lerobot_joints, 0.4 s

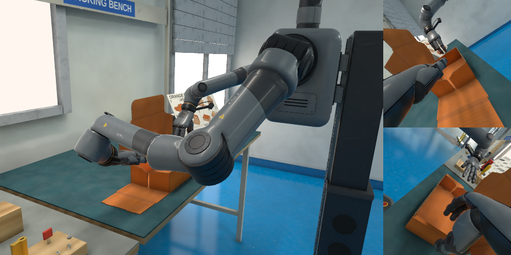R joints 49 69 -67 112 100 -47 -45, 490 -143 931, 0 -1 -100, 6 100 -1, 52, tips 17 13 123, 27 82 125, 6 82 124, -13 41 68. L joints 17 47 -20 92 101 -74 -70, 506 205 899, -4 -30 -95, -11 95 -29, 25, tips 58 -103 74, 33 -137 103, 6 -153 101, -22 -144 97. Torso joints 749. Base. Camera -16 931 1299, 39 -89 -24, -91 -41 4
{"right_j1.pos": 49.2, "right_j2.pos": 69.0, "right_j3.pos": -66.5, "right_j4.pos": 112.2, "right_j5.pos": 100.1, "right_j6.pos": -46.8, "right_j7.pos": -45.5, "right_grip.pos": 54, "right_thumb_x.pos": 17.0, "right_thumb_y.pos": 13.3, "right_thumb_z.pos": 123.4, "right_index_x.pos": 26.8, "right_index_y.pos": 82.1, "right_index_z.pos": 124.6, "right_middle_x.pos": 5.6, "right_middle_y.pos": 81.6, "right_middle_z.pos": 124.4, "right_ring_x.pos": -13.1, "right_ring_y.pos": 40.7, "right_ring_z.pos": 68.1, "left_j1.pos": 16.6, "left_j2.pos": 46.9, "left_j3.pos": -19.6, "left_j4.pos": 91.9, "left_j5.pos": 101.3, "left_j6.pos": -74.0, "left_j7.pos": -70.0, "left_grip.pos": 26, "left_thumb_x.pos": 57.8, "left_thumb_y.pos": -103.3, "left_thumb_z.pos": 73.7, "left_index_x.pos": 32.6, "left_index_y.pos": -137.3, "left_index_z.pos": 102.9, "left_middle_x.pos": 5.6, "left_middle_y.pos": -153.1, "left_middle_z.pos": 101.3, "left_ring_x.pos": -21.9, "left_ring_y.pos": -144.3, "left_ring_z.pos": 97.0, "t1.pos": 748.7, "forward.pos": 0.0, "left.pos": 0.0, "turn_left.pos": 0.0}

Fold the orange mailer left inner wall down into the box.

{"right_j1.pos": 53.7, "right_j2.pos": 58.1, "right_j3.pos": -70.2, "right_j4.pos": 106.6, "right_j5.pos": 93.9, "right_j6.pos": -46.1, "right_j7.pos": -37.9, "right_grip.pos": 54, "right_thumb_x.pos": 17.1, "right_thumb_y.pos": 13.1, "right_thumb_z.pos": 123.4, "right_index_x.pos": 26.9, "right_index_y.pos": 80.7, "right_index_z.pos": 124.5, "right_middle_x.pos": 5.6, "right_middle_y.pos": 81.1, "right_middle_z.pos": 124.4, "right_ring_x.pos": -13.3, "right_ring_y.pos": 40.7, "right_ring_z.pos": 67.9, "left_j1.pos": 18.4, "left_j2.pos": 50.5, "left_j3.pos": -19.7, "left_j4.pos": 91.6, "left_j5.pos": 98.8, "left_j6.pos": -77.6, "left_j7.pos": -73.9, "left_grip.pos": 28, "left_thumb_x.pos": 57.8, "left_thumb_y.pos": -103.3, "left_thumb_z.pos": 73.7, "left_index_x.pos": 32.9, "left_index_y.pos": -143.2, "left_index_z.pos": 96.0, "left_middle_x.pos": 5.6, "left_middle_y.pos": -152.5, "left_middle_z.pos": 101.2, "left_ring_x.pos": -21.8, "left_ring_y.pos": -144.5, "left_ring_z.pos": 96.8, "t1.pos": 749.6, "forward.pos": 0.0, "left.pos": 0.0, "turn_left.pos": 0.0}
